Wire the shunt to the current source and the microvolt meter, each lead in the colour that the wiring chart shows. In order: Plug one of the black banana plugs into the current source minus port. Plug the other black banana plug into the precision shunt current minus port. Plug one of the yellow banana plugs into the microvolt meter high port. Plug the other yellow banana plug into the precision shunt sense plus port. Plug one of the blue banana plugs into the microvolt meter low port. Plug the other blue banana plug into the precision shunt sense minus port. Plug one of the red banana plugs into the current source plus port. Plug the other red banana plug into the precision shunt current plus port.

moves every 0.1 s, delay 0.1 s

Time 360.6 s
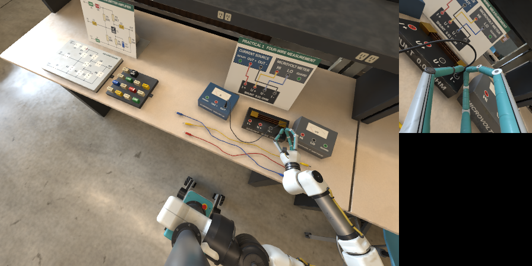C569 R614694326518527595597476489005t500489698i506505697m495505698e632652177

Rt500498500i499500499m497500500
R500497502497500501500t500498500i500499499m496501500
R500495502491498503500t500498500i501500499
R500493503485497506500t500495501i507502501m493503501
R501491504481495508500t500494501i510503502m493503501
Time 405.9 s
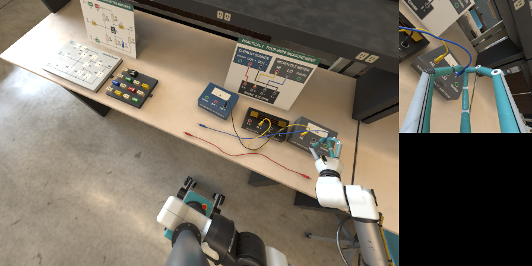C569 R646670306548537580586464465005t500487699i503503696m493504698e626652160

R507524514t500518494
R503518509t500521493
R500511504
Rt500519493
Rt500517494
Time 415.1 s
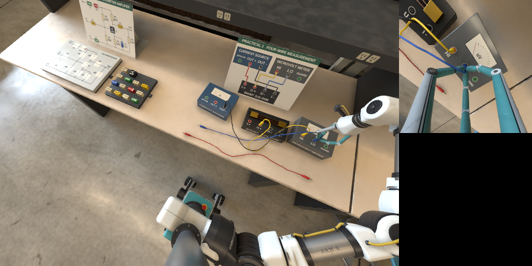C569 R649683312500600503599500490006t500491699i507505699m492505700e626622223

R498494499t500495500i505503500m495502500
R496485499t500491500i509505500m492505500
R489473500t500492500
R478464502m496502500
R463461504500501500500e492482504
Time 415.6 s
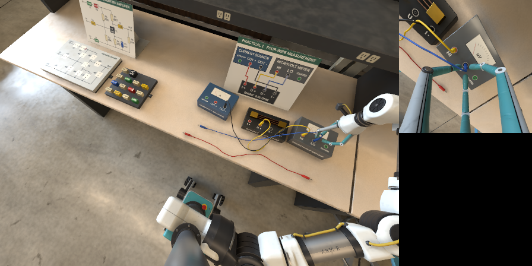C569 R648680312500600503599500490026t500481699i517510699m484510699e625621223

R446463506500502500500e491480503
R432470507501507501500e492482503
R424478508501514503500e493487503
R422486509501521505500e493489505
R420491510501525507500e493491508
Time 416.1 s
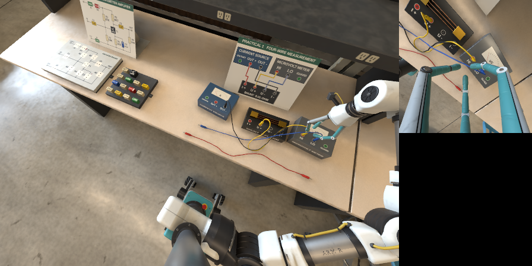C569 R627666315500600504598501483028t500480699i518510699m482510699e623613225

R420495510501528508500e493492510
R419498510501530508500e492492512
R420501510500531509500e491493515
R420503510500532509500e490492515
R421505511499533510500e488491517
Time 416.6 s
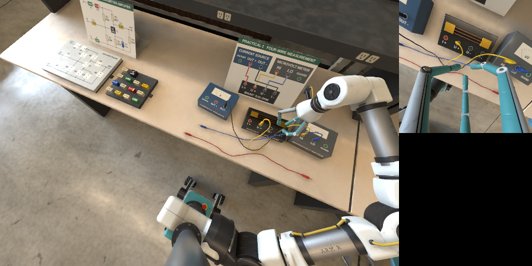C569 R596665319493600507586509449028t500480699i518510699m482510699e619608229

R421506512499535510500
R421508512498536511500
R421510513497536512500
R422512513496537512500e481492525
R423515514495538513500e478491526
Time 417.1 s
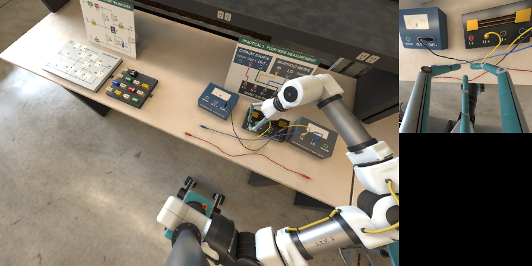C569 R562667325484598511549518414028t500480699i518510699m482510699e612603238

R424519514495538513500e477491526
R425524514494538513500e476494528
R429532514494537513500e476498530
R434540513493535513500e477503531
R445547512494529512500e480509530
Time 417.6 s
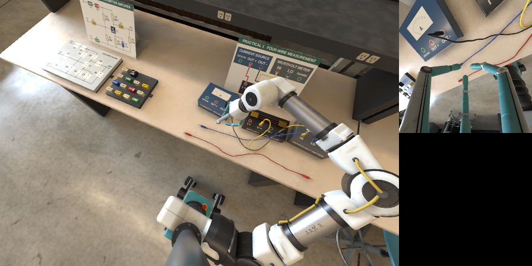C569 R527677332473595516488513402028t500480699i518510699m482510699e601599251

R458549509496520509500
R473546506498511505500
R484539503
R492527501
R496514500
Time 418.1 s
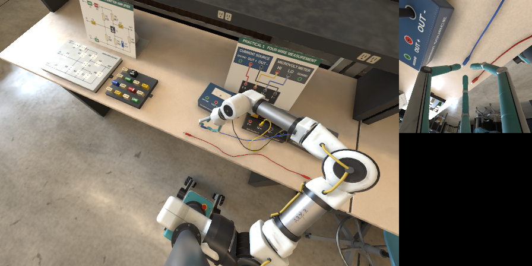C569 R510694335467593518460503408028t500480699i518510699m482510699e593602261

R498505500
hold
hold
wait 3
R499500500
R500501500
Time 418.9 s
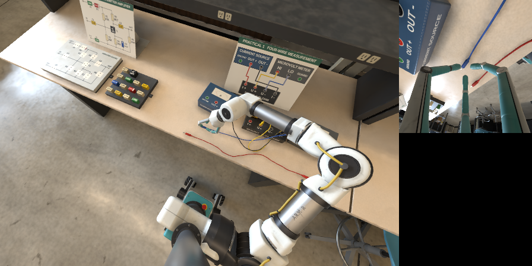C569 R509700335467593518459504409028t500480699i518510699m482510699e593604263

hold
hold
hold
R498507499
R497515500
R497521500
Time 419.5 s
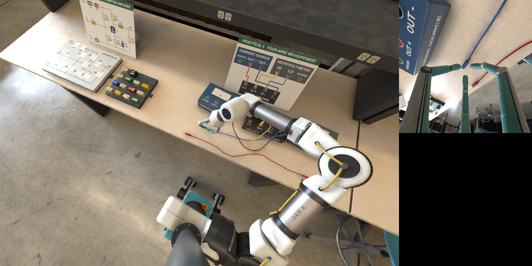C569 R509700336467593518459504409028t500480699i518510699m482510699e593605263

R497521500
R499517500
R499514499t500502500i498499500m502499500
Rt500504500i496498500m504498500
Rt500504500
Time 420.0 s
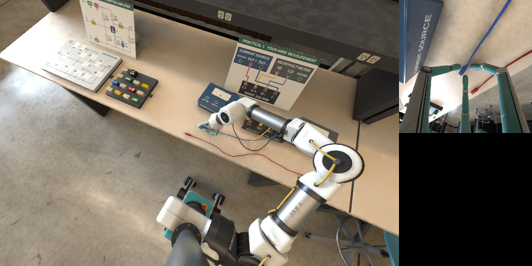C569 R509709336467593518460504409025t500480699i514509698m483510699e593608266

R498504500t500504500i501499502m504498500
Rt500504500i501499502m504498500
Rt500504500i502499503m504498500
Rt500501500i506502503m500500501
Rt500507497i497496499m508495496
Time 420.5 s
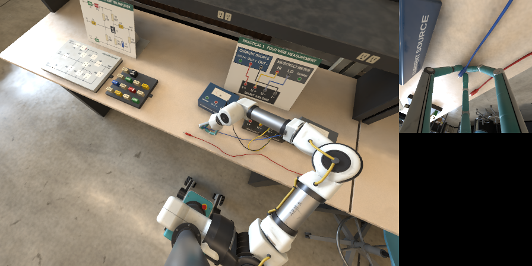C569 R509710336467593518459504409013t500485699i507506697m488507699e593608266

Rt500515494i488491494m518489491
Rt500520492i481487491m524485488
Ri482487491m516486492
Rt500519493i482486491m514485493
Ri483486491m513485493
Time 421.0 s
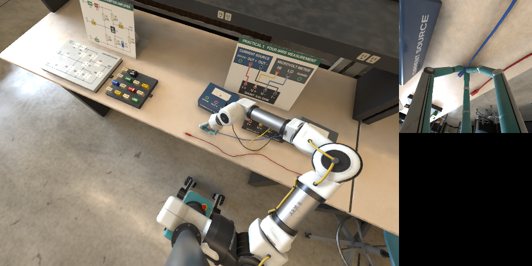C569 R509710336467593519459504409005t500488698i505505696m496506697e593608266

hold
hold
R498493497
R498483492i484485491m513484493
R497473481t500516494i488487493m509486494
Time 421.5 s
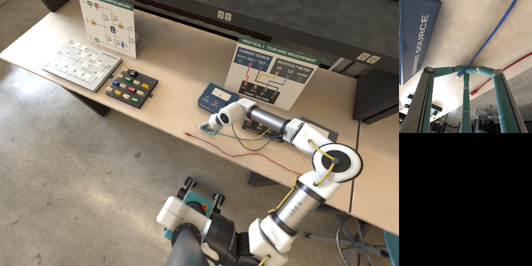C569 R508709335467593518460504409005t500488698i504505696m495506697e593608266

R497468467t500513496i493489496m506488496
R498468451t500514495e512473466
R500471438m506489496e516471457
R504475430m505489497e520474451
R509479427t501517494i491488494m508487495e525479445
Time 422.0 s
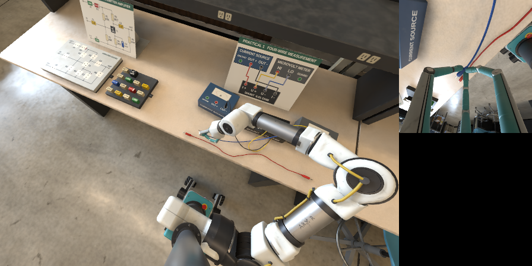C569 R509697318467592519459504409005t500487699i504504696m494505697e597598254

R521480430503501499500t501519493i488486493m510486494e530485434
R533480436507502498500t501521492i486484491m513484492e541500425
R548478452514505496500i487484492e551518417
R560478471519508495500t501520492e555537415
R567478492523510494500i488484492e550548419
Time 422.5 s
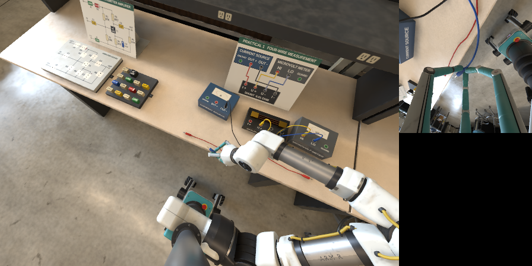C569 R522688293470590531456515411005t500487699i503504696m493504698e611593226

R569480506524509492500e541553427
R567482517525504489500
R565484523526498484500i489484492m512485493
R559486525526490477500
R552488523524484471500
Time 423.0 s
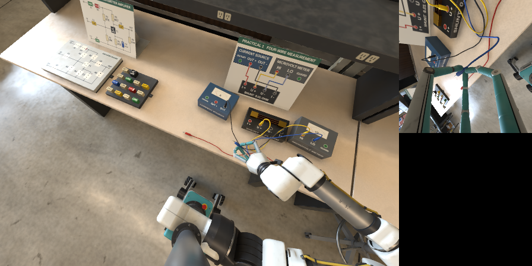C569 R548680298482578560454548425005t500486698i503503696m493504698e626614196

R544491522521481467500
R539492521519480464500t501518494i493486495m507488496
R536494519517480463500t501515495i497488496m503490497
R533495518515480462500
R530497517513481461500t500518494
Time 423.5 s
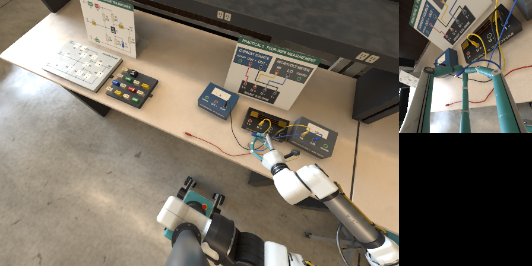C569 R571675310495559581510581442005t500486699i503503696m492503698e630626184

R528498517512482460500t500519493
R526499516511483459500
R525499515509484459500t500517494i497488497
R524501515508485458500
R523503515506485458500
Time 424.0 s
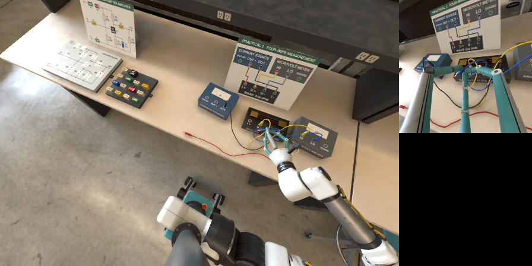C569 R584674318503545589568565465005t500486699i503504696m492503698e630632180

R522505516505485457500t500519493
R522506516503485457500
R521510516501485458500e503512501
R520514517499485460500t500518493
R518520516498488467500i496487496m505490497e504512507
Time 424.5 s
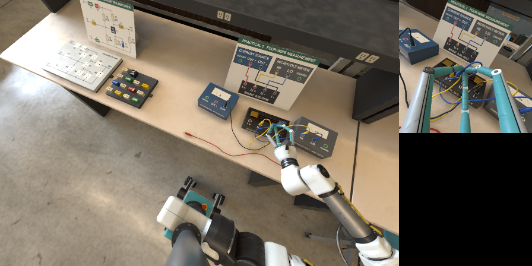C569 R594677325508536593598512487005t500486699i503504696m492503698e631634181

R515523516498490474500t500517494i497488496m504491497e504510510
R510524513498494484500e503508510
R507522510t500518494e503507509
R503515505t500515495i492493496m514493494e502506506
Re501504502
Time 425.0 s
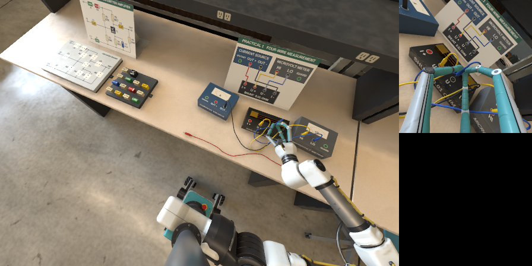C569 R600686331508536593598483499005t500486699i503504696m493504698e632637185

hold
hold
hold
hold
R500500496501500500500
R501501492502500499500
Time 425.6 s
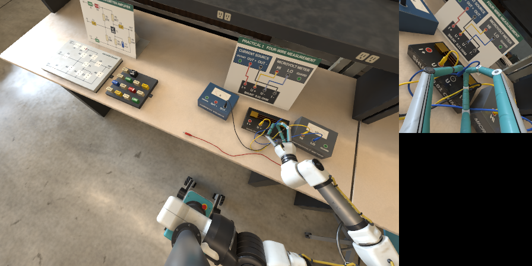C569 R600687331508536593598483498005t500487698i503505696m494505698e632638186

R502504491
R501505493e500514487
R500505496
R500505498
R499502499
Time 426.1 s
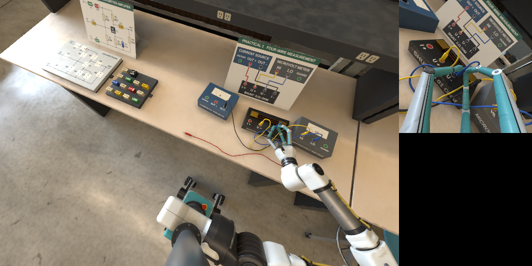C569 R601689329508535593598482498005t500487698i503505696m494505698e632642182

hold
hold
R496499504
R495499507
R494499509
R495499507
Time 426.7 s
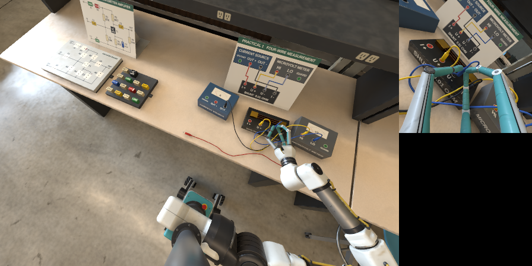C569 R601690330508535593598482498005t500487698i503505696m494505698e633642184

R497500504
R498500502
R498502501
R498504500
R498505500
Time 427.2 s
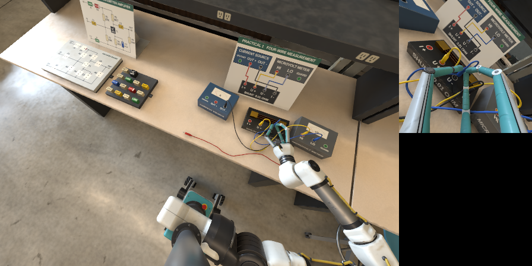C569 R600690331508535593598482498005t500487698i503505696m494505698e633642187

R499506499
hold
Rt500516495i488490495m515489493
R499502500t500518494i485488493m517488491
Rt500520493i483487491m519486490
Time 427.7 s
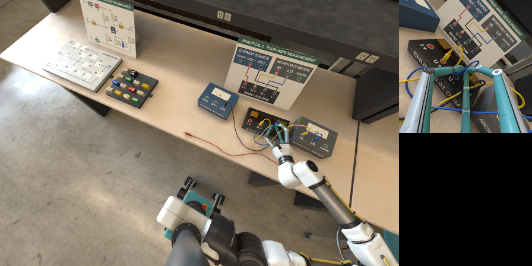C569 R600692332508534594598482498005t500488698i504506696m495506698e633643187

hold
hold
R499503500
R499505500
hold
hold
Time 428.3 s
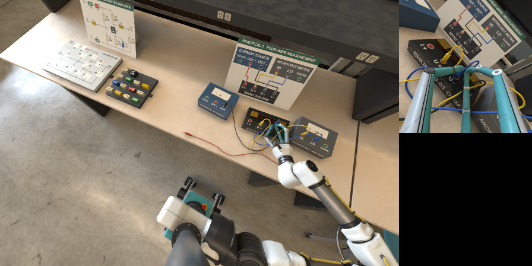C569 R600692332508534594598482498005t500488698i504506696m495506697e633643187

R499500499t500513496i490490495m512490494
R499498499t500501499i503498500m498498499
Rt500494501i512503503m489503502
R499497500499501500500t500493501i513504503m488504502
R497496501495505502500t500494501i512504503m487504502
